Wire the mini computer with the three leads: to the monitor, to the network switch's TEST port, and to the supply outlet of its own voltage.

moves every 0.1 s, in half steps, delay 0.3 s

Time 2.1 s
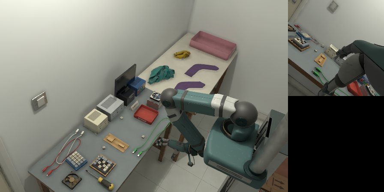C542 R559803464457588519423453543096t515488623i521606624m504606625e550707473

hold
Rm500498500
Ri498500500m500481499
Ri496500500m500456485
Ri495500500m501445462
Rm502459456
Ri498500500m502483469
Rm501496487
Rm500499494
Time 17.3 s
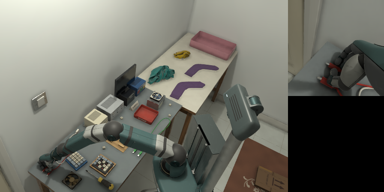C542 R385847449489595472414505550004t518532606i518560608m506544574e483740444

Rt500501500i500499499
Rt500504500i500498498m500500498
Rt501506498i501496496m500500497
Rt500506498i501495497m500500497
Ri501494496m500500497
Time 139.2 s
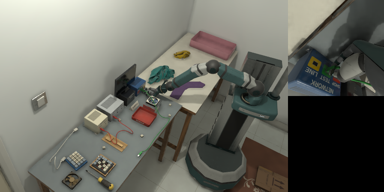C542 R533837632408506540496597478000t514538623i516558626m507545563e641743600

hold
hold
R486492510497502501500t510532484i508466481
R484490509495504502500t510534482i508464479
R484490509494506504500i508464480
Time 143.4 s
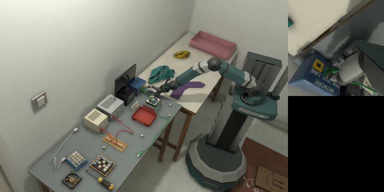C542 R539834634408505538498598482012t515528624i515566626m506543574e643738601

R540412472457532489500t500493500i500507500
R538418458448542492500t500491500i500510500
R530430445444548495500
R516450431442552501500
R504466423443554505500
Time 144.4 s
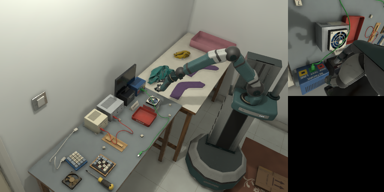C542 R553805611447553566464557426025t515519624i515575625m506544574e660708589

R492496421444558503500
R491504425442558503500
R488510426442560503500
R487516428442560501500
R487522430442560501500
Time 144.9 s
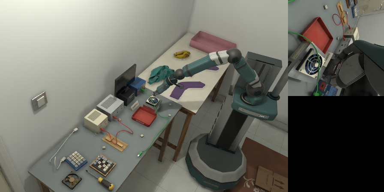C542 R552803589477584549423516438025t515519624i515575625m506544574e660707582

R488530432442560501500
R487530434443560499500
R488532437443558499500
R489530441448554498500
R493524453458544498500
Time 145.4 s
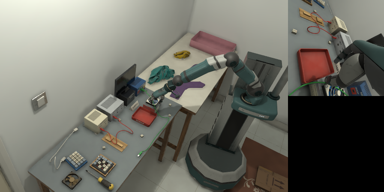C542 R550810569494600505401494488025t515519624i515575625m506544574e656711578

R495516466471530498500
R498510482485516501500
hold
hold
R500498500500500500500
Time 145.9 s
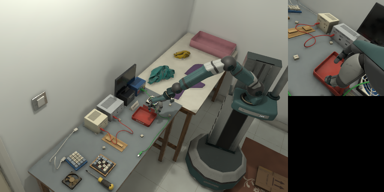C542 R547816555491595469404500529025t515519624i515575625m506544574e652716573

B501500499
B508500495
B522500486
B536499477
R499504497 B548499469
B555498466
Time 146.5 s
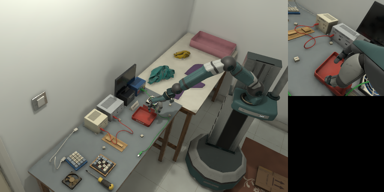C542 R547816554489594468405500531025t515519624i515575625m506544574e652716572

B557498464
B554498467
B547499472
B536499478
B522499486
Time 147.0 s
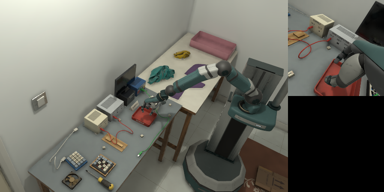C542 R533817551486594470409500542025t515519624i515575625m506544574e639716557

R502498501
hold
hold
hold
hold
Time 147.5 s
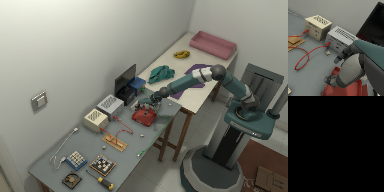C542 R524817549484594471412500548025t515519624i515575625m506544574e630716548

hold
R494520500 B500500500
R485544499497502501500
R480564497
R482570498497502501500
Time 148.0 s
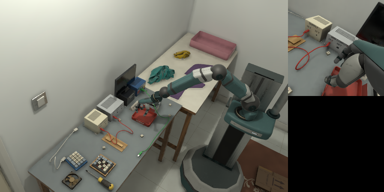C542 R524817549484594471412500548025t515519624i515575625m506544574e631716548

R489570500
R496564501
R504548508
R509530516502500501500
R513514524503500499500
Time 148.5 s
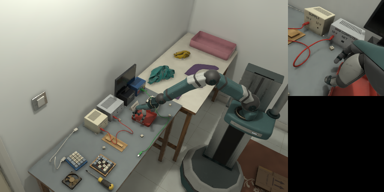C542 R520833549483594469413500549025t515519624i515575625m506544574e623728548

R515504529503500499500
R518500532503500497500
R520498533503500497500t497500500
R519500530503500497500t496500500
R518500528503500497500i499500501
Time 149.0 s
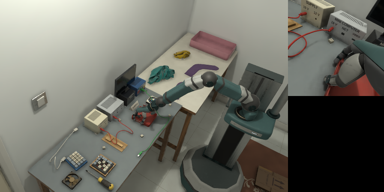C542 R522841553483594471413500549025t518519624i516575625m506544574e622732550

R512500519t495500500
hold
Rt495500500i499499500
hold
hold
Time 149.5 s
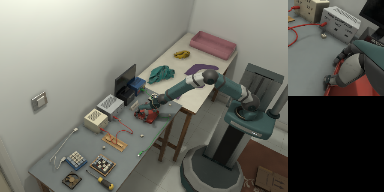C542 R526840560485595474413500549026t517518625i515576626m506544574e623730553

Rt495501499i499499499
hold
Ri500499499
Ri500499500
hold
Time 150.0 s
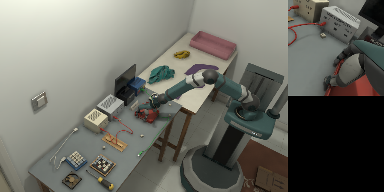C542 R526840560485596474413500550026t515518625i515575626m506544574e623730554

Rt497501500i501500500
hold
R498494493i500501500
R490480480500496500500
R489464466499496502500t501505500i500494500
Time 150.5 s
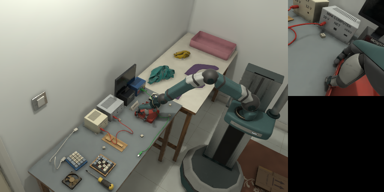C542 R526841561485596474413500550025t514519624i515574625m506544574e623730554

R498448457495500507500t503505500i500496500
R511448451490506511500t503505500i500496500
R516466442483510517500t502504500i500496500
R519486435477512522500t501503500
R522496421475512523500t501503500i500496500
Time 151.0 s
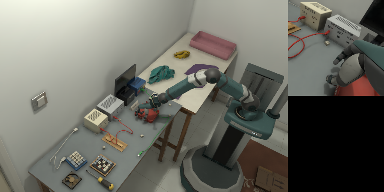C542 R525832553482594472413498549019t514523624i515571625m506544574e625725551

R525500411473508522500t500504499i500496499
R525502405472506520500t500501500i500499500
R526504403470504519500t500504499i500495499
R526506403470502519500t501511497i502489497m500500497
R525508405468500518500t500501500i500499500m499500500
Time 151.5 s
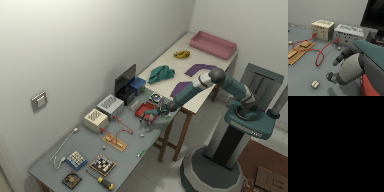C542 R530828532461580455419494558011t515528624i515566625m506544574e628719543

R521512410469500517500t500496501i499505501m500500501
R520522420467500514500
R517536434467502514500i499503501
R513542452472502513500
R509536467478502509500
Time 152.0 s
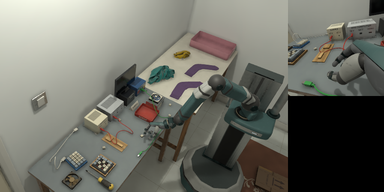C542 R536829507449557436421498561008t515530624i516564625m506544574e627723532

R507526479485500505500
R503512491
hold
R500500500
R500500500500500500500
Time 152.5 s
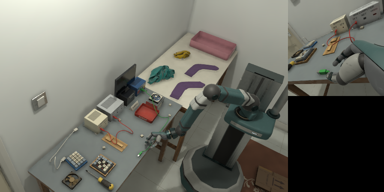C542 R539838496444538427422504562011t515528624i515566625m506544574e621736525

R493502495
R479504486500498500500
R467508478
R459508471500496500500
R461512471
R471516479499498502500
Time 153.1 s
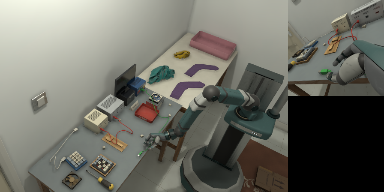C542 R536838494444538426421504561011t515528624i515566625m506544574e621738524

R481518487
R488522492
R495520496
R498510499502500501500
R500502500
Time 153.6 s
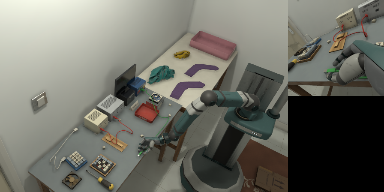C542 R528842488446537425420504560011t515528624i515566625m506544574e619746521

hold
Rt500504500i501495500
hold
Ri500495500
Rt500503500i500495500
Ri500495500
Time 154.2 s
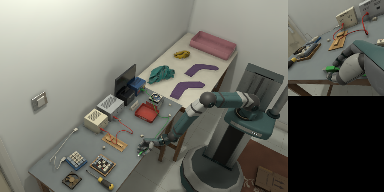C542 R528845488446537425420503559010t515529624i515565626m506544574e618748521

Rt500503501i501494500
Rt499499500i500498499
Rt500503499i501496498m500500499
Rt500508497i501493497m500500497
Rt501511497i502491497
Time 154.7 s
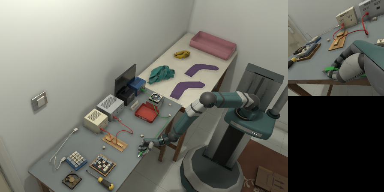C542 R528845488446537425420503559003t516533624i516558626m506544574e618748521

Rm500500497
Ri501491497m500500497
Rm500500497
Rm500500497
Rm500500497
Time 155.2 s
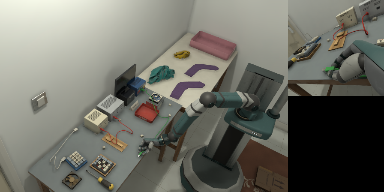C542 R528845488446537425420503559001t515534624i517556625m506544571e618748521

R500490500
R500470500m500500497
R500452500
R500448500m500500497
R501458498
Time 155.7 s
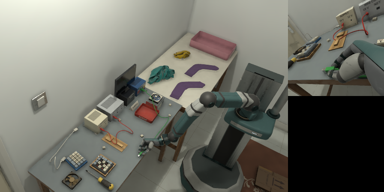C542 R528844488446537425420503559001t515534624i516556625m506544567e619748521

R501478498
hold
hold
R504488508515496495500
R507472515532492488500t502511496i502489496m500501499
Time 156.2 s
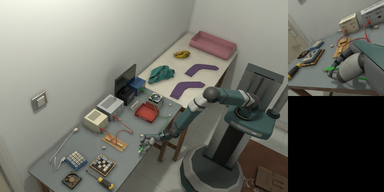C542 R528833488446537425420503559001t515534624i516556625m507544564e621738522

R511456523546486482500t502512496
R513448528557478478500i502488496
R517444531562472475500
R517444531560468474500
R515446531556464473500
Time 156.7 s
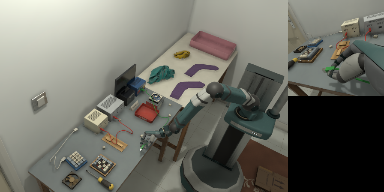C542 R529829491454557432416497555001t516534624i516556625m507545563e625728524

R513448530555460471500
R513450528552454472500
R515452529550450473500
R515456531547444474500
R515458531546438478500
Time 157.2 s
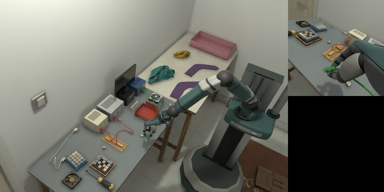C542 R535815501489593465403497523001t516534624i516556625m507545563e635712529

R515462531543432479500
R515466531541426480500
R515470529538424484500
R517470529533422484500
R518470532531420483500
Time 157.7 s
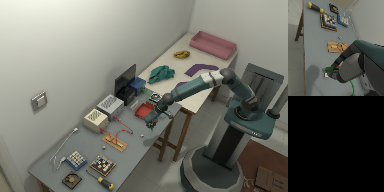C542 R540803511516598512406519471001t516534624i516556625m507545563e637710531

R518470534529418485500
R517472536525418483500
R517470536521418482500
R514472539518418485500
R511474542514418490500
